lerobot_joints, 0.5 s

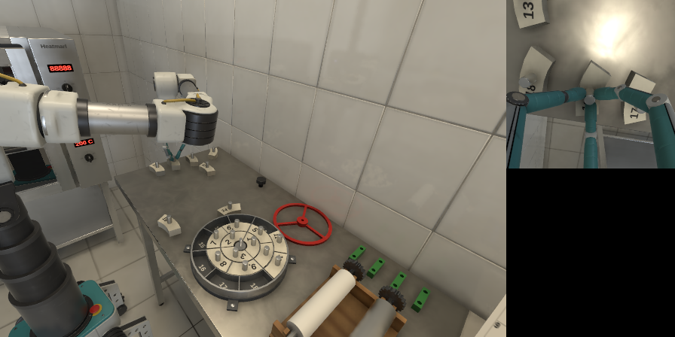R joints 81 31 -82 92 -99 93 91, 522 -47 50, 0 0 -100, -86 51 0, 9, tips 0 -13 199, 9 5 199, -8 5 199. Torso joints 370. Base. Camera 6 -819 543, 70 50 -51, 61 -79 7
{"j1.pos": 81.4, "j2.pos": 30.6, "j3.pos": -82.1, "j4.pos": 91.8, "j5.pos": -99.0, "j6.pos": 92.8, "j7.pos": 91.3, "grip.pos": 5, "thumb_x.pos": 0.0, "thumb_y.pos": -12.9, "thumb_z.pos": 199.1, "index_x.pos": 9.3, "index_y.pos": 5.5, "index_z.pos": 199.1, "middle_x.pos": -7.8, "middle_y.pos": 4.7, "middle_z.pos": 199.4, "t1.pos": 369.6, "forward.pos": 0.0, "left.pos": 0.0, "turn_left.pos": 0.0}

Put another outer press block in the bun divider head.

{"j1.pos": 86.1, "j2.pos": 39.1, "j3.pos": -78.2, "j4.pos": 96.7, "j5.pos": -93.5, "j6.pos": 98.4, "j7.pos": 85.6, "grip.pos": 0, "thumb_x.pos": 0.0, "thumb_y.pos": -1.8, "thumb_z.pos": 195.0, "index_x.pos": -2.9, "index_y.pos": -2.4, "index_z.pos": 194.0, "middle_x.pos": 5.1, "middle_y.pos": -4.2, "middle_z.pos": 193.5, "t1.pos": 369.7, "forward.pos": 0.1, "left.pos": 0.0, "turn_left.pos": 0.0}
